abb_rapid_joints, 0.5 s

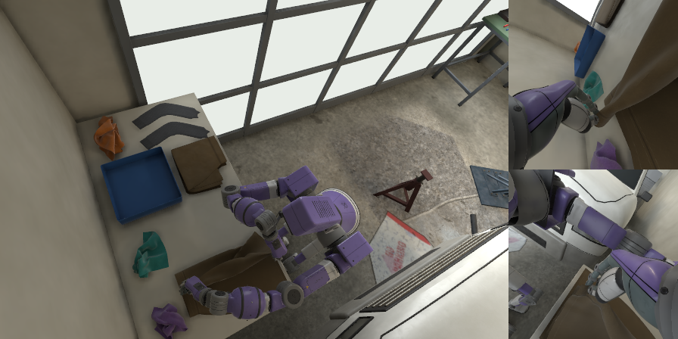R joints 112 27 -43 127 103 -92 12, 335 10 189, -9 2 -100, 2 100 2, 0, tips 15 46 122, 24 55 125, 4 54 124, -13 50 122. L joints 124 3 -71 36 99 -56 -75, 746 -60 104, 50 -6 -87, 2 100 -6, 0, tips 16 -47 121, 24 -59 126, 4 -49 121, -12 -50 122. Torso joints 268. Base. Camera 733 82 1469, -36 -32 -87, -83 54 15
T_ROB_R: MoveAbsJ [112.4,26.7,-42.5,126.7,103.3,-91.7,12.2], vmax, fine, tool0;
T_ROB_R: g_MoveTo 0.0;
T_ROB_R: Set_thumb [15.5,45.7,121.7];
T_ROB_R: Set_index [24.2,54.6,124.6];
T_ROB_R: Set_middle [3.9,54.4,124.4];
T_ROB_R: Set_ring [-12.6,50.4,122.1];
T_ROB_L: MoveAbsJ [124.3,3.1,-71.4,36.2,99.0,-56.4,-74.8], vmax, fine, tool0;
T_ROB_L: g_MoveTo 0.0;
T_ROB_L: Set_thumb [16.4,-47.1,121.3];
T_ROB_L: Set_index [23.5,-58.9,126.2];
T_ROB_L: Set_middle [4.1,-49.0,121.1];
T_ROB_L: Set_ring [-12.1,-50.1,121.6];
Set_torso [267.8];
Set_base [0.0,0.0,0.0];

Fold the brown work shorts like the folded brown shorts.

T_ROB_R: MoveAbsJ [112.4,26.8,-42.4,126.8,103.4,-91.7,12.2], vmax, fine, tool0;
T_ROB_R: Set_thumb [20.0,72.8,106.0];
T_ROB_R: Set_index [19.8,37.1,116.5];
T_ROB_R: Set_middle [4.5,45.9,119.9];
T_ROB_R: Set_ring [-12.5,51.0,122.0];
T_ROB_L: MoveAbsJ [124.8,-1.8,-71.3,32.4,97.7,-55.4,-73.8], vmax, fine, tool0;
T_ROB_L: Set_thumb [19.2,-71.9,106.4];
T_ROB_L: Set_index [19.5,-34.8,115.4];
T_ROB_L: Set_middle [4.3,-46.9,120.1];
T_ROB_L: Set_ring [-12.1,-50.5,121.7];
Set_base [3.6,30.4,0.0];
